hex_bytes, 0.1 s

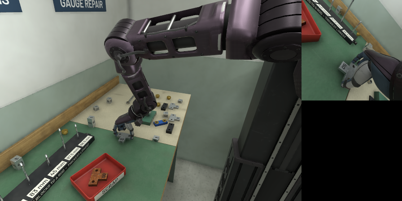R -105 476 574, 0 100 0, -97 0 26, 39, tips 12 4 105, 13 73 106, 5 37 53, -8 34 48, -18 34 44. Base. Camera 1344, 1 47 88, 100 -2 0

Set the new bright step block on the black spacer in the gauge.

80680780E7FF803625B5880080080080080080080080C8028008008007FC80B7F2800800800
